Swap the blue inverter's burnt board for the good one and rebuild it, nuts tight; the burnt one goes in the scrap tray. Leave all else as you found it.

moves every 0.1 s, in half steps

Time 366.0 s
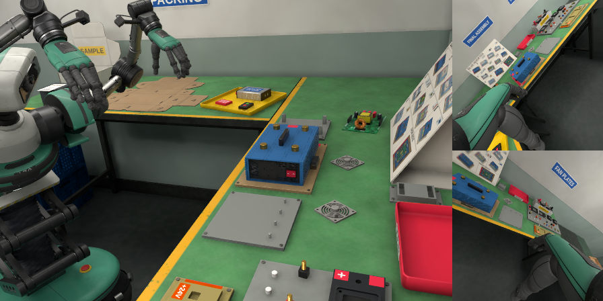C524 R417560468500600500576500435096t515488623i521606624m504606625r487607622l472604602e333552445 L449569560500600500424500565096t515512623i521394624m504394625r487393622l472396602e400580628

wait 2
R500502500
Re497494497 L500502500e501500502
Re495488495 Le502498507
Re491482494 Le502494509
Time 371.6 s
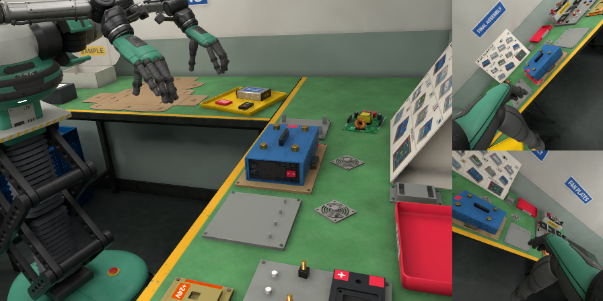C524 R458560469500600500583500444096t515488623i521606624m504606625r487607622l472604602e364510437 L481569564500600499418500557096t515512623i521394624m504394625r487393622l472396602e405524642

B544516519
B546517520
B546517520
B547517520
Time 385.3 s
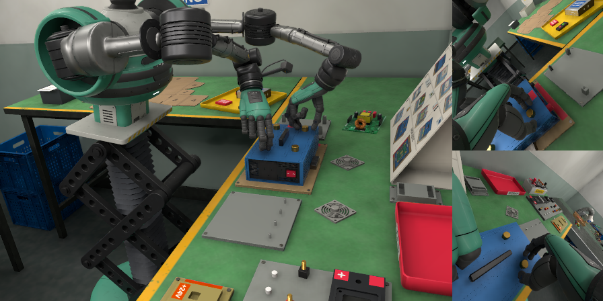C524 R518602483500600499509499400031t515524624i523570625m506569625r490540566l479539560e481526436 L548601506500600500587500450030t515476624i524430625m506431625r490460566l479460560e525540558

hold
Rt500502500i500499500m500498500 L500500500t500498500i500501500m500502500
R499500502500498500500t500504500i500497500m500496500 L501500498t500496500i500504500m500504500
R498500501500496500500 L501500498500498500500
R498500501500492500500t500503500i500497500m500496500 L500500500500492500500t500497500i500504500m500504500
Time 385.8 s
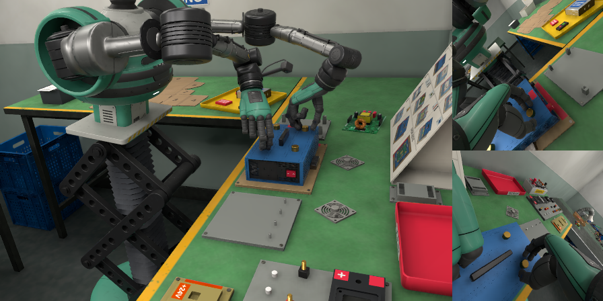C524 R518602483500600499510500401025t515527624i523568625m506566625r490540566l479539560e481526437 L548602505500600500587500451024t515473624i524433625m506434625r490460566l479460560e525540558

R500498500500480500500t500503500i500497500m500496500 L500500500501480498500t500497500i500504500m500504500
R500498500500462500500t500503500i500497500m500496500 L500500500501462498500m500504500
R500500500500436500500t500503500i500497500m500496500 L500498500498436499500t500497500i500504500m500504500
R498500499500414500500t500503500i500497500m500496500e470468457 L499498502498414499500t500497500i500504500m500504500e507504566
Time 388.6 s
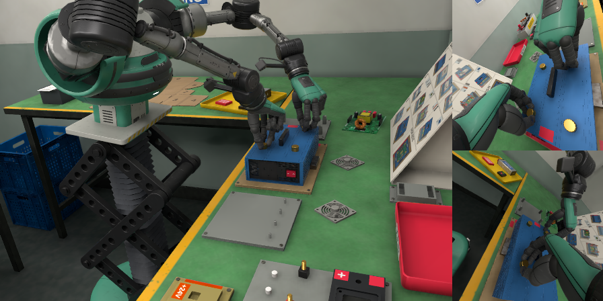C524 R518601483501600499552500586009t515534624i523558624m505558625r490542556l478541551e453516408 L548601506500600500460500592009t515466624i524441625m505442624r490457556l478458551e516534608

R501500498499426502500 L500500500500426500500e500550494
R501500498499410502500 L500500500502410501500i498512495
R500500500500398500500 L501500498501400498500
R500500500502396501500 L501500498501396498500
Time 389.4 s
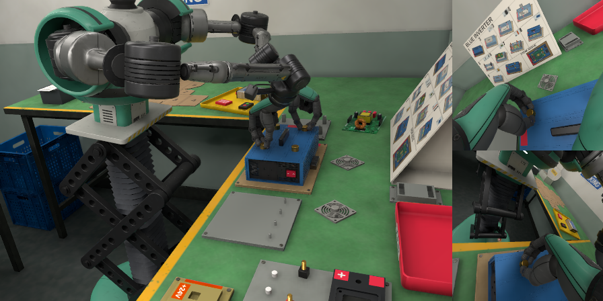C524 R518601483500600500447500585009t515534624i523558624m505558625r490542556l478541551e468535417 L548602506500600499400500506009t515466624i524441625m505443624r490457556l478458551e522545594

L502500501502494501500
hold
L502500501
Rt500515494i499494498m500493496 Lt502485495i498507498m500504498
R499498502t500504499i500499500m500498499 Lt500496499i500502499m500501499
Rt500499500i500501500m500501500 L501500498502502501500t500501500i500499500m500499500
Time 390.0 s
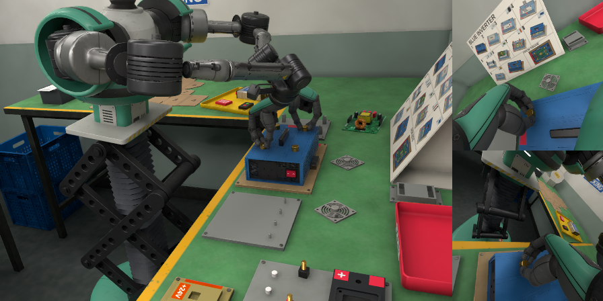C524 R518601483500600500445500584010t515533624i524559624m505558625r490542556l478541551e468535417 L548602506500600499400500503010t515466624i524440625m505442624r490457556l478458551e522545593

R499498502498502499500t500499500i500502500m500502500 Lt500501500i500499500m500499500
R500500500498508499500t500499500i500502500m500502500 L500500500502508501500t500501500i500498500m500498500
R500500500500522500500t500499500i500503500m500503500 L500500500501522502500t501502500i500498500m500497500
R501500498500544500500t500495499i500506500m500507500r500499502l500499501 L499500502501544502500t501505500i500495500m500492501r500501502l500501501e490486537
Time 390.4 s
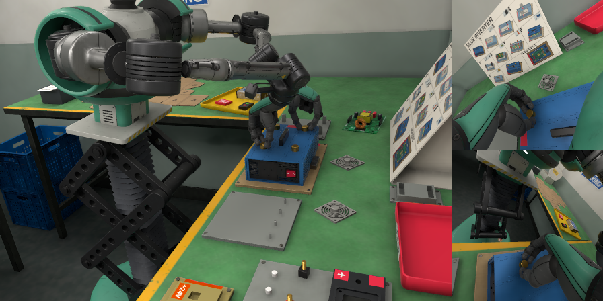C524 R518601483500600500451501587015t515530624i524561625m505560625r490542556l478541551e467535416 L548602506500600500400500510015t515469624i524438625m505440624r490457556l478458551e522544594

R501500498500576500500t500494499m500507500r500497503l501497503e450486455 L499500502501576502500t501506500i500495500m501492501r501503503l501503503
R501500498501602498500t500496500i500504501r500499506l501498505 L499500502500600500500t500504500i500496500r500502506l500501504
R498498499501610498500t500499501m501502501r500500504e434460453 L499500502499610502500m501498500r500501504l501501503e472478565
R498498501501606498500r500500503l500500502e448438471 L499500504499608502500r500500503l501501505e483458541
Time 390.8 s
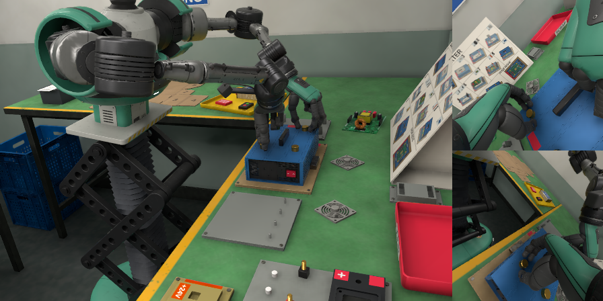C524 R518602482500600499510501599027t515525624i524567625m506567625r490540561l479539556e457530407 L547602506500600501424499566026t515474624i524433625m506432625r490460561l478460555e517541606

R500498500501590498500r500500502l500500502 L501498502499590502500r500500502l501501504e493452519
R500498500502572499500r500500502 L504498501498572499500i500499500r500500502l500500504
R500498500502562501500r500500502l501500502 L504500501498560501500r500500502l500500502
R498500501500558500500r500500502e498464508 L501500502499558502500r500500502
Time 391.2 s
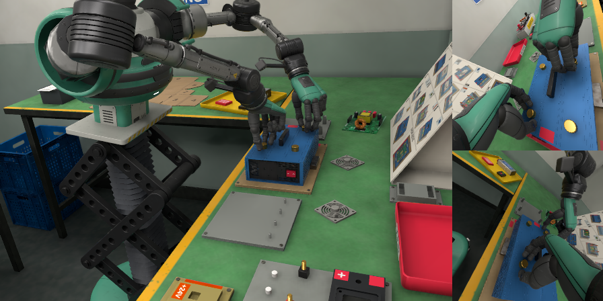C524 R518601482500600500560500580027t515526625i524567626m506568626r490540564l479539558e452517407 L548601506500600500469500595027t515475624i524432625m506432625r490460564l478461559e517535608

R498500501500562500500r500500502l500500502e493510494 L502500501500564500500r500500502e504504493
R498500501500568500500e489554480 L501498498500568500500
R501500498500574500500e496570482 L499502498502572501500
R503498497499586498500 L501498498502584501500
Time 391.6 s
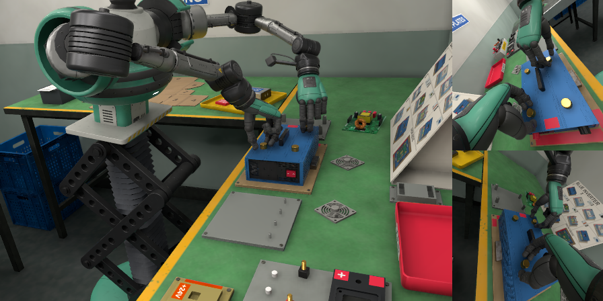C524 R517602483499600500589501545026t515526625i524567626m506567626r490540566l478539560e451524405 L548601506500600501514499599027t515475624i524432625m506432625r490460566l479461560e519537604

R504498499499602498500 L500500500501602502500
R504500499501616498500e570524546 L500500500499614502500
R502500501501618498500m500501500 L502500499499618502500
R499500502498618499500e589512576 L501500498500620500500
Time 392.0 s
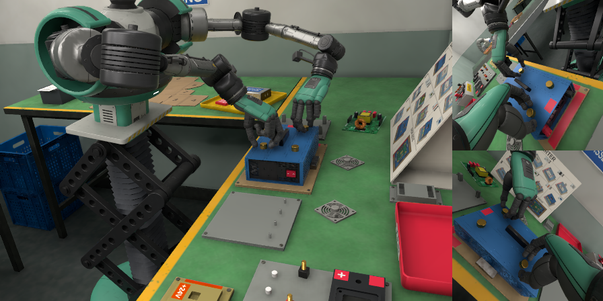C524 R518601482501600501596500473027t515526625i524567626m506567626r490540566l478539560e462530412 L548601506500600500578500563027t515475624i524432625m506432625r490460566l479461560e524542587

R499500502498618499500e585512583 L498500499502620501500
R499500502498618501500e577502591 L498500499502618499500
R499500502499618502500e564478592 L500498500502616499500
R498498501499602502500e548458582 L501498498502602499500
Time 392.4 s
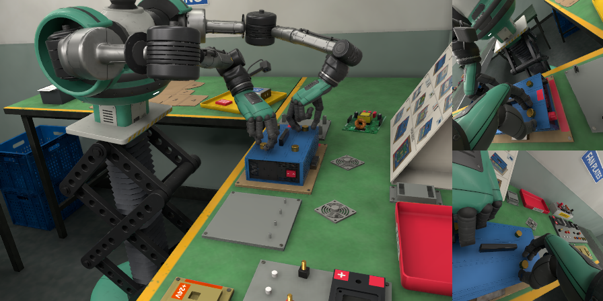C524 R518602483501600501546500411027t515526625i524567626m506568626r490540566l478539560e477530428 L548602505499600498599500487027t515475624i524432625m506432625r490460566l479461560e525541565

R498498501498580501500e531464560 L502498501504580499500
R498498501498548501500 L501500502504548499500
L502498501502520499500
R500500500500504500500
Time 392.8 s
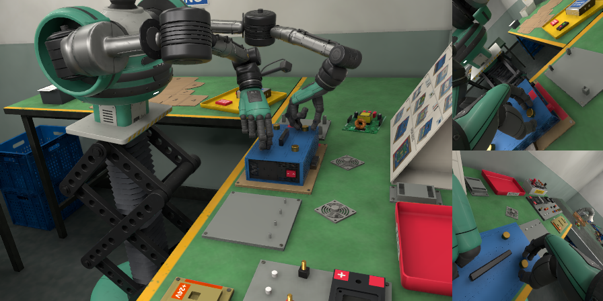C524 R517601483501600499510499400027t515526625i524567626m506568626r490540566l478539560e481526437 L548602506499600500587501450027t515475624i524432625m506432625r490460566l479461560e524540558

L500500500501500498500
hold
hold
Rt500505500i500496500m500496500 Lt500497500i500502500m500503500
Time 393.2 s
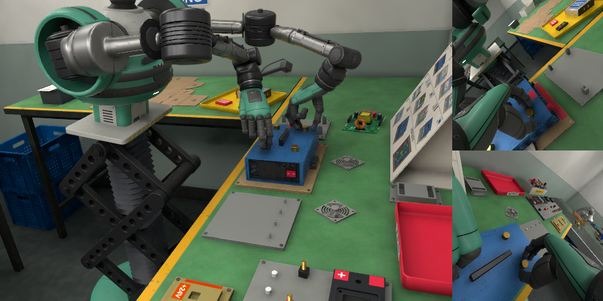C524 R518601483501600499509499400026t515526625i524567626m506568626r490540566l478539560e481526437 L548602506500600500587500450027t515474624i524432625m506432625r490460566l479461560e525540558

Rt500506500i500495500m500494500 Lt500496500i500503500m500504500
R500500500500496500500t500506500i500494500m500494500 L498498501500496500500t500496500i500504500m500504500
R500500500500492500500t500505500i500494500m500494500 L498498501500492500500t500497500i500504500m500504500
R500500500500480500500t500501500i500494500m500494500 L500500500500480500500t500497500i500504500m500504500
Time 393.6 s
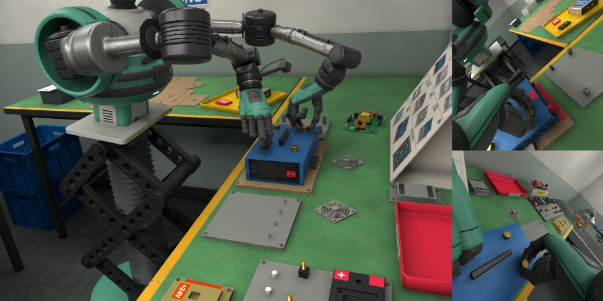C524 R518601483501600499513499401014t515532625i524560626m507560626r490540566l478539560e481526436 L548601506500600500589500454017t515470624i524437625m506438625r490460566l479461560e525540558

R500500500500462500500i500494500m500499500 L500500500500462500500t500497500i500504500m500504500
R500500500500430500500t501511497i499495498m500496498r500500499l501500499e479470469 L500500500499430498500t500497500i500504500m500505500e509504544
R500500500499402502500t502521492i498492496m499492495r500500497l501500497 L501500502499402498500t500497500i500499500m500499500
R500498500499386502500t503528489i497489495m499488494e451460437 L501500502498386499500t500497499i499501499m500502499e505504597
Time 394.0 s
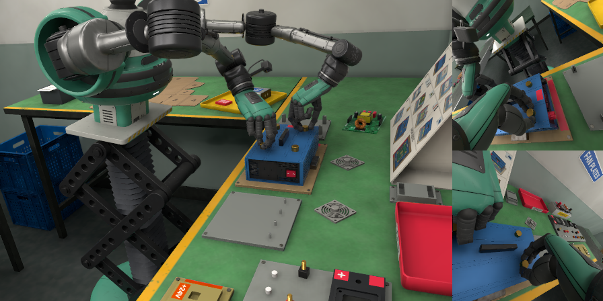C524 R518602483500600499562499421010t516533624i524558625m506559625r490540564l479539558e477521431 L548601506501600500600499504013t515467624i524439625m506438626r490460566l479461560e526541567

R500498500500384500500r500500497l501500497 L501500502498382499500t501488496i498506498m500507497r500500498l500499498
R501498498500384500500r500500497l501501497e429470425 L500498500498382499500t502480493i498511497m499512495r500500497l501500497
R501498498500384500500t501525490 L500498500498382499500t503478492i498513496m499513494r500500497l501499497
R501498498500382500500r500500497l500500498e419482432 L499498502498382499500m499513494r500500497l501499497e474486611
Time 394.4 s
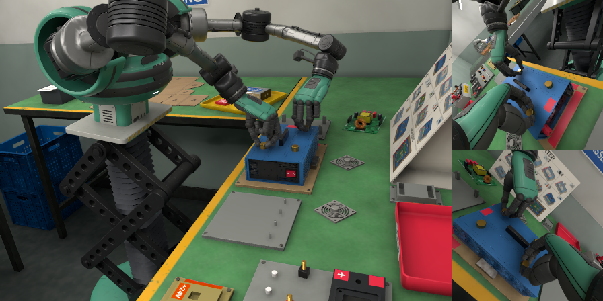C524 R518602483500600499600500490010t516534624i523558625m506559625r490540561l479540554e464516416 L548601506500600501565499576009t516465624i524441625m506441625r490460563l479460556e524542589

R501498498502386501500l500500498 L500498500496386499500t502478491r500500497
R501498496502404501500r500501497e451472474 L500498500496404499500r500500497l500500498
R502498499502424501500 L500498500498422499500r500500497l500500498
R500500500502434501500t500525490l500501499e498436529 L502498501500434500500e485474531
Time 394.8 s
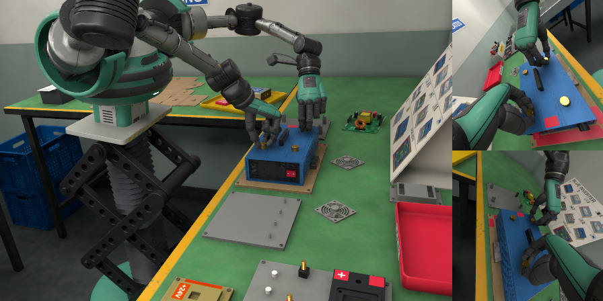C524 R517602483500600499586500551009t516534624i523558625m506559625r490541558l479540553e454511410 L548601506500600500507500600009t516465624i524441625m505441625r490460559l479460554e519538604

R501498498501440502500e512426547 L502498501500440500500m500511495r500499498l500499498
R505498497500450500500r499501499l500501499 L500498500499450498500
R506498500501460498500 L500500500499458498500
R506498500501464498500 L501500498500462500500r500499499l500499499
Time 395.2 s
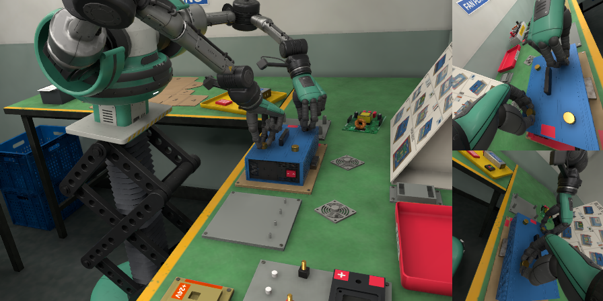C524 R517601483501600499564500577009t516534624i523558625m506559625r490542557l478541551e456503415 L547601506501600500474500597009t515465624i524441625m506441625r490459557l478459552e517534608

R504498499502464501500r500501499l500501499e485590448 L501500498501462502500
R504498499500462500500e488588459 L501500498500464500500e499508502
R504498499500458500500e494586469 L500500500500460500500r499499499l500500499e496526505
R504498501499438502500e507598483 L500502500500438500500e499548498
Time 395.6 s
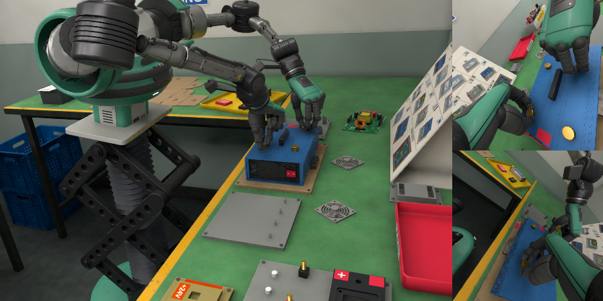C524 R517601483501600499540501592009t516534624i523558625m506559625r490543556l478542551e453519407 L547601506500600500449500586009t515465624i524441625m506441625r490458556l478458551e516536609

R504498499499414502500 L500502500500414500500
R504498499502396501500 L500502500500396500500
R504498501502388501500 L502500501500388500500
R504498501501400502500e566526553 L502500501500398500500
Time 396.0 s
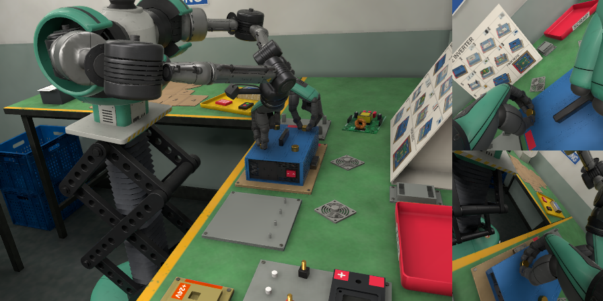C524 R517601482501600500471500596010t516534624i523558625m506559625r490543556l478542551e461534411 L547601506500600500405500532009t515465624i524441625m506441625r490458556l478458551e519543602

R503498503499422502500t499525490 L502500501501420498500
R503498503500452500500 L502500501501452498500
R503498503500478500500 L502500501502478501500
hold
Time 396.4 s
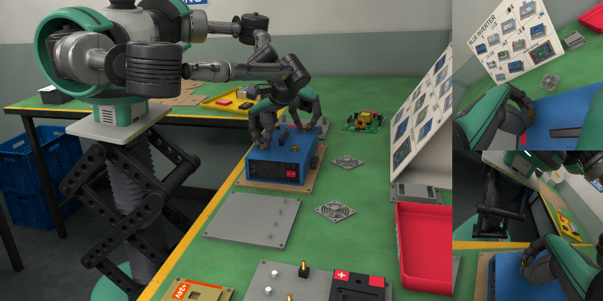C524 R518601482501600500445500583010t516534624i523558625m506559625r490543556l478542551e468535417 L547601506501600500400501503009t515465624i524442625m506441625r490458556l478458551e522546593

hold
Rt498523491i499490496m500490495 Lt502480492i498510496m500510495r500499500
Rt499511497i499495498m500495498 L502500501500502500500t501491497i499504498m500505498
R501498504498502499500t500499500i499500500m499500500 Lt500501500i500499500m500499500r500501500
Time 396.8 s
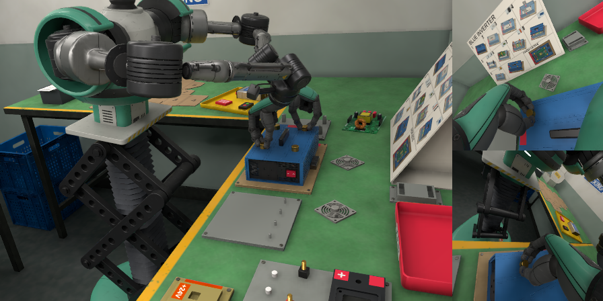C524 R518601483501600500445500583011t516533625i524559625m507559625r490543556l478542551e468535417 L548601506501600500400501503010t514467624i524442625m506441625r490457556l478458551e522546593

R501498502498506499500i499501500m499501500 L500500500501506502500r500501500e501490502
R501498502499520502500t500499500i500502500m500502500 L499500502501520502500t500501500i500498500m500498500
R500500500499538502500i500502500m500503500 L499500502502538501500t500501500i500498500m500498500
R498500499500570500500t499498499i500504500m500504500e453488458 L499500502500570500500t500503500i500496500m500496500
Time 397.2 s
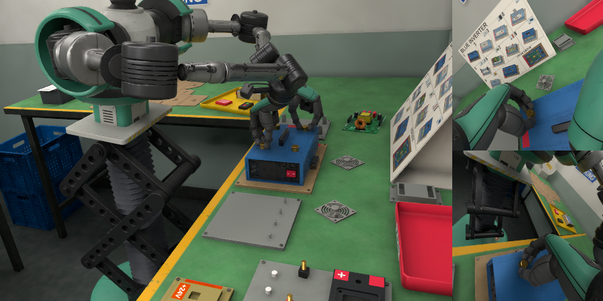C524 R518601483500600499461501592016t517530625i523561625m506562625r490543556l478542551e466535415 L548601506500600501402500521015t515469624i524439625m506439625r490458556l478458551e521544596

R498500499500598500500t499494499i500507500m500506500r500500503l500498504 L499500502499598502500t500506500i500494501m500493500r500501504l501501504
R499498498500612500500t499495499m500505500r500499504l500499503e433464451 L499500504499610502500t500507500l500501503e471478569
R498500499501610498500t499497500r500498507l501498506e445444466 L499500502499610502500t501503500i500497500r500501507l501502505e482460545
R500498500501594498500t499500500r500499504l501500503 L502498501499594502500i500498500l500501503e492452521
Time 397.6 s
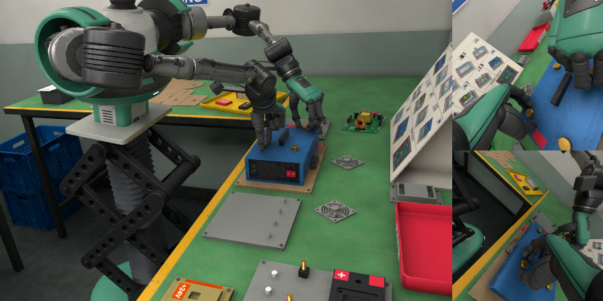C524 R518601483500600499533501594027t515525624i524568625m506567625r490541562l478540556e455528406 L547602506500600501442499582027t515475624i524433625m506432625r490460562l478460555e517539608

R500498500502576499500r500501503l500500503 L502498501498576501500r500500504l500500503
R500498500502566501500t500501500r500500502l500500502 L502498501498564499500r500500502l500500502
R498500501500562500500r500500502e495470503 L501500502500562500500r500500502
R498500501500566500500e492512492 L502500501500566500500l501500501e509508484
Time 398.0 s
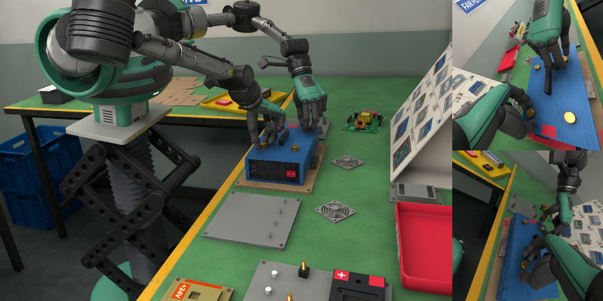C524 R517601483500600499571501570027t515526624i524568625m506567625r490541565l478540558e452517407 L548601506500600501484499599027t515474624i524433625m506432625r490460565l478460558e517536608

R500500500500570500500r500499501l501500501e489556480 L500500500499572502500l501500501
R502496499501576498500r500499501e497562487 L501498498499576502500
R501502498499590498500 L498502499501588502500l500501501
R504498499499606498500m500501500r500500501 L500500500500604500500
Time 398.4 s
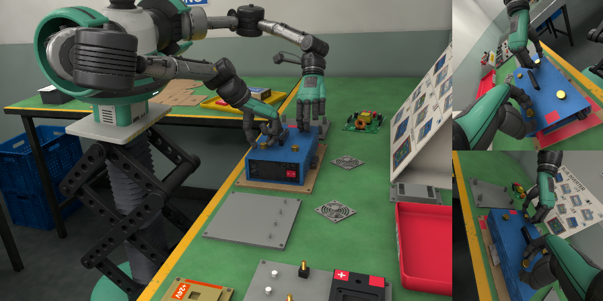C524 R517601483500600499598500521026t515526624i524568625m506566625r490540566l479540559e452528405 L548601506500600500539500592027t515474624i524432625m506432625r490460566l479461559e520539601

R506498500501616498500e574522549 L502500499500616500500
R504500501500618500500 L502500499500618500500
R500500500498618499500e589512578 L501498498502618501500e522500382
R498500501498618499500e583516585 L498498499502618501500
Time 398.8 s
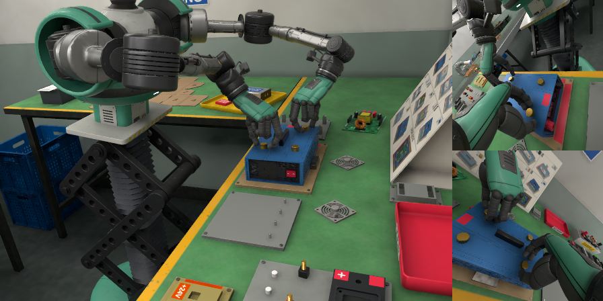C524 R518601483501600500582500443027t515526624i524568625m506568625r490540566l479540559e467532416 L548601506500600499594500535027t515474624i524432625m506432625r490460566l478461559e525543581

R498500501498618499500e573502588 L501498498502618501500
R498500501499616502500e563476590 L500500500502618499500
R499500502499600502500e547456577 L500498500502600499500
R499498502498576501500e530466556 L500498500504576499500
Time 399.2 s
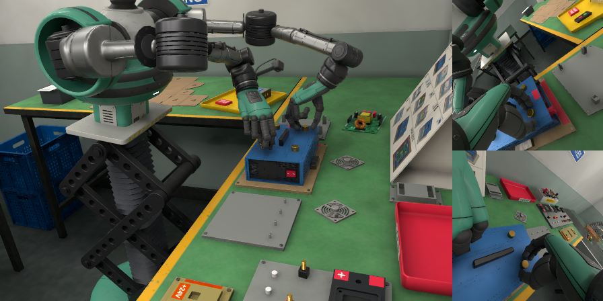C524 R518601483501600500523500403027t515526624i524568625m506568625r490540566l479540559e479529432 L548601506499600499593501463027t515474624i524432625m506432625r490460566l478461559e525541562

R499498502498544501500 L502500501504544499500
R500498500499518502500 L500498500502520499500
hold
L500498500501500498500
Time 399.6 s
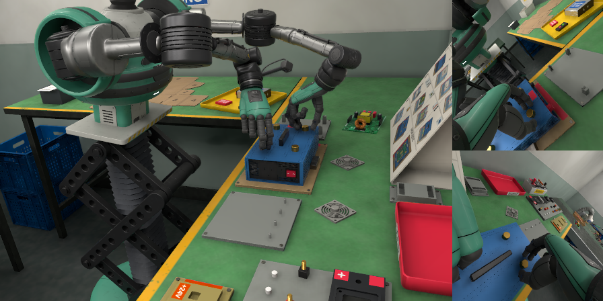C524 R518601483500600500510500400027t515526624i524568625m506568625r490540566l479540559e481528436 L548601506499600500587501450027t515474624i524432625m506432625r490460566l478461559e525540558

R500500500500500500500
hold
Rt500501500i500498500m500499500 Lt500499500i500502500m500502500
Rt500504500i500495500m500495500 Lt500496500i500505500m500505500
Ri500495500 Li500505500
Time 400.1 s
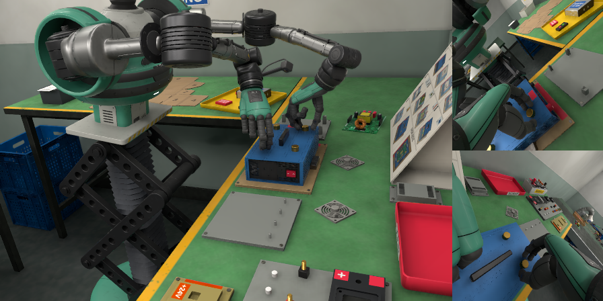C524 R518601483500600500510500400023t515527624i524566626m506566625r490540566l479540559e481528436 L548601506500600500587500450024t515473624i524435626m506434625r490460566l478461559e525540558

R500498500500498500500t500504500i500494500m500495500 L499502502500496500500t500496500i500506500m500505500
R500498500500494500500t500504500i500494500m500495500 L499502502500494500500t500497500i500506500m501505500
R500498500500482500500i500494500m500495500 L500500500500482500500t500497501i500506500m501505500
R498500499500466500500t500504500i500494500m500495500 L500498500498468499500t500497501i500501500m500501500
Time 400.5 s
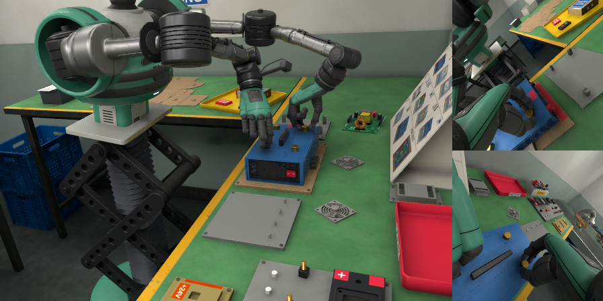C524 R518601483500600500515500401013t515532624i524559626m506560626r490540566l479540559e481527435 L548602506500600501589500455014t516469624i524440626m507439626r490460566l478461559e525541559

R500500500500436500500t500503499i500497499m500498499e482474474 L500500500499436498500t499496500m500500499
R499500502500406500500t501513496i499494497m500495497r500500498l500500499 L500500500499406498500t500496498i499505498m499504498e509506567
R499500502500388500500t502522492i498490495m500491495r500500497l500500497 L500500500500388500500t501487496i498511497m499510497r500500498l501499499
R500500500500384500500t503524490i497489495m499489494r500500497e441468428 L500500500498384499500t502479492i497515495m499514495r500500497l501500497e497504609
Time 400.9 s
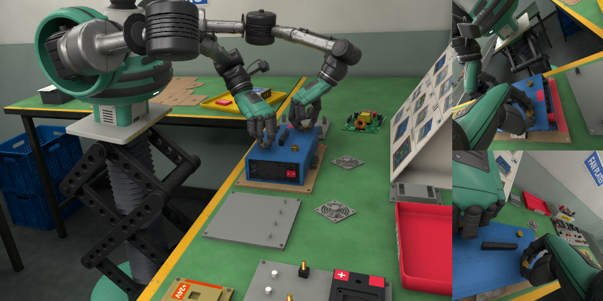C524 R518601483500600500566499425009t515533624i524557625m506559625r490540564l479540558e475522427 L548601506501600501599499511011t515467624i524441626m506440626r490460566l479461559e526542571

R501498498500384500500t503524491i497488496m499488495r500500497l501500498 L502500501498382499500t503475490i497515494m499514494r500500497l501500497
R501498498499384502500r500500497l501501498e422474427 L502500501498382499500r500500497l501500497
R501498498499384502500r500500497l501501498 L502500501498382499500t502476490m500512494r500500497
R501500498502384501500r500500497l500500498e427480449 L501498502499384498500r500500497l500500498e469480606
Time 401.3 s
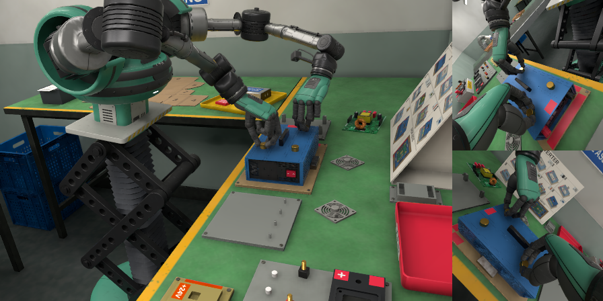C524 R518601483500600499600500497009t516534624i524557626m505558625r490540561l479540555e461517413 L548601506500600501561499580008t517466624i525442626m505443625r490460562l479461555e522541593

R501500498502400501500t502524490r500501497l500500498 L499498502497398497500t500477491r500500497l500500498
R500500500502418501500e474468495 L499498502496418499500
R502500501499432502500r500501498l500501498e497444520 L499498502498432499500r500499497l500499498
R500500500502438501500 L499500502501438498500
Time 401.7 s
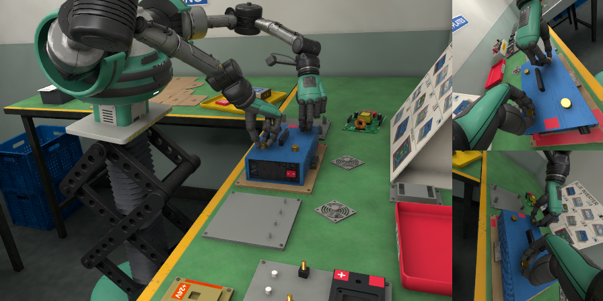C524 R517601483500600499583501555008t516534624i524557626m505558625r490541558l479541553e454510410 L548601506500600500503500600009t516466624i525442625m506442625r490460558l479460553e518538606

R502500499500446500500e509470521 L500500500501446498500
R504500501501454498500t501523491r499501499l500501499 L500500500500452500500e495480509
R504500501500456500500e493570465 L500500500500454500500i496514495m500511495r500499499l500499499
R502498501500454500500e488590459 L500500500500456500500t500478491m500510495e496506507
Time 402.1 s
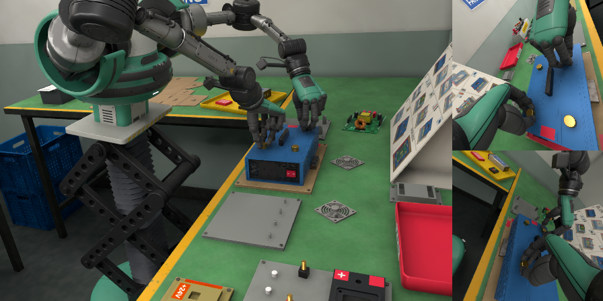C524 R518601483501600499560500580008t516533624i524556625m505557625r490542557l478542551e454511410 L548601506500600500469500595009t516466624i525442626m506442625r490459557l478459552e517534608

R502500501500452500500e494594469 L500500500500454500500t500476490m499511494l500499499e496526505
R502500501500436500500e505602483 L498502501499436502500r499499499e498546499
R502498501499414502500 L499502502500414500500
R502500499499396502500 L500502500500396500500t501477491i497515494
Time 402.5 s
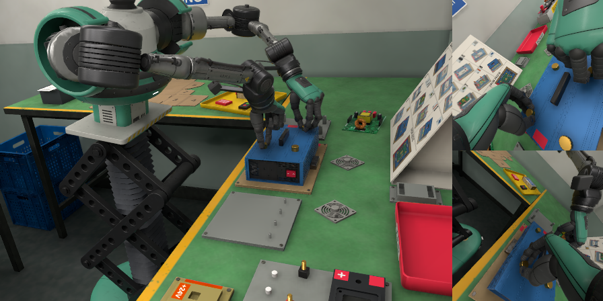C524 R518601483501600499520501598008t516533624i524556626m505557625r490542556l478542551e455529406 L547601506500600500432500573009t515466624i524442626m505442625r490458556l478458551e516541608

R502500501499388502500 L500500500500388500500
R502500501500398500500 L500500500499398498500
R501498502500418500500e555514548 L500500500501418498500
R501498502500448500500 L500500500500448500500
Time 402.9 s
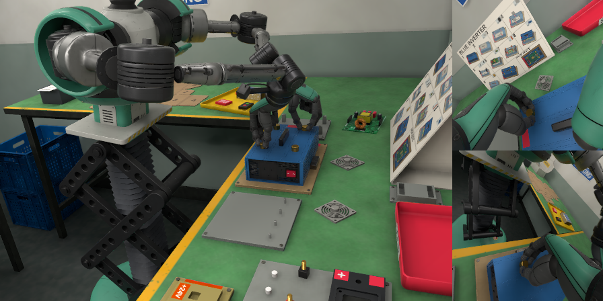C524 R518601483501600500454500589008t516533624i524557626m505557625r490542556l478542551e466536415 L547601506500600500401501513008t515466624i524443626m505442625r490458556l478458551e521545596

R501498502499476502500
Lt500479492i497513495m500510496r500499500
L499500502502500501500t500484494i497510496m500508497
Rt500524490m500491495r500501499
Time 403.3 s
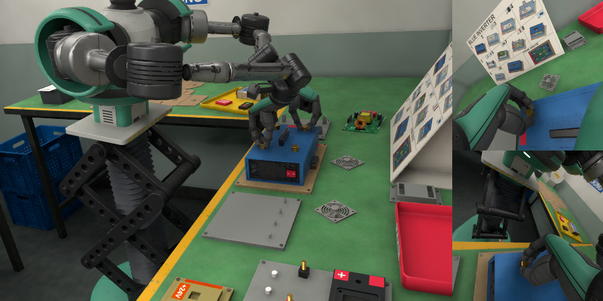C524 R518601483500600500445500584008t516533624i524557626m505557625r490542556l478542551e468536417 L547601506500600500400500503009t515466624i524443626m505442625r490457556l478458551e522546593

hold
R501498502498500499500t500517494i498491497m500493497 Lt500488496i499508497m500506497
Rt500505499i499497499m500498499r500499500 L499500502t500496499i500502499m500502499
Rt500499500i500501500m500501500 L500500500500502500500t500501500i500499500m500499500
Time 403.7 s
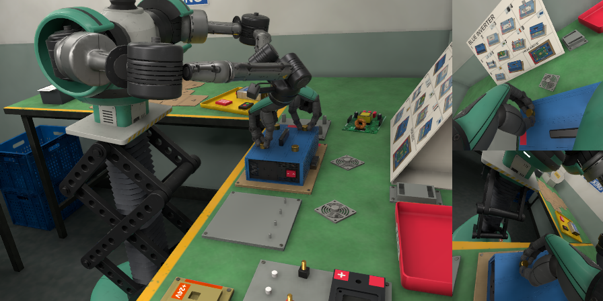C524 R518601483500600500445500583010t516533624i524557626m505557625r490542556l478542551e468536417 L548601506500600500400500503010t515467624i525442626m505441625r490457556l478458551e522546593

R501500502498502499500t500499500i500501500 Lt500501500m500498500
R502500501500508500500t500499500i500502500m500502500 L500500500500506500500t500502500i499499500m500498500
R500500500500520500500t499499500i500502500m500503500 L499500502500520500500t500502500i500498500m500497500
R500500500500540500500t499495499i500508499m500507500r500499502l500499501 L501500502500540500500t500506500i500492500m500493500r500501502l500501501
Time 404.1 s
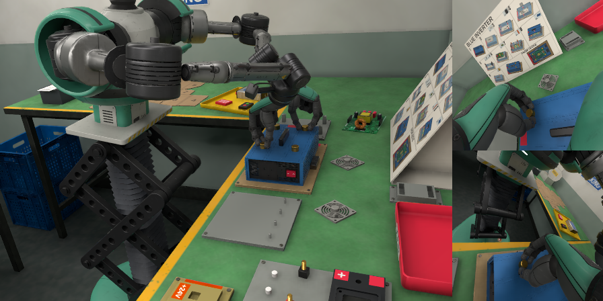C524 R518601483501600500450500587014t517530625i524560626m505560625r490542556l478542551e467536416 L548602506500600500400500509015t515469624i524439626m505439626r490457556l478458551e522545594

R500500500498574499500t498493499i500510499m500507500r500499504l500498504e453486458 L501500502499574502500i500491499m500493500r500502503l500501504e479482561
R501500498498600499500t499495500m501506500l501498506 L499498502499600502500t500503500m501496500r500503504l501502504
R499498498500610500500t499499500i500503500r500500506l500499504e433462451 L498498501499610502500r500501506l500500504e472474565
R498498499501608498500i500499500l500500503e445444466 L498498501499608502500i500499500r500500504l500500502e483458541
